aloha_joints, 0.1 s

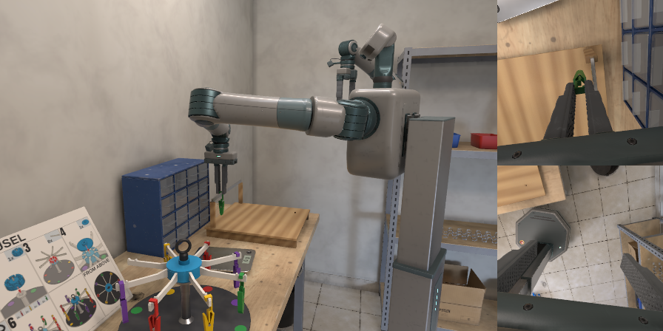R joints 134 68 -85 126 -46 114 -110, 338 -353 548, 0 0 -100, 0 -100 0, 128. L joints 99 42 -112 103 93 -73 170, 607 240 196, 0 0 -100, 93 36 0, 15. Torso joints 896. Base. Camera -336 1221 571, 62 -76 -19, -78 -63 0
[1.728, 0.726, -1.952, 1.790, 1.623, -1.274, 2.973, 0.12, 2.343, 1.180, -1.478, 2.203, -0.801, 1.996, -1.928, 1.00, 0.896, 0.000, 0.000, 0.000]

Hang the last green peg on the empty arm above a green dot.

[1.804, 0.739, -1.929, 1.822, 1.690, -1.335, 2.975, 0.00, 2.343, 1.181, -1.479, 2.204, -0.802, 1.995, -1.928, 1.00, 0.896, 0.000, 0.000, 0.000]
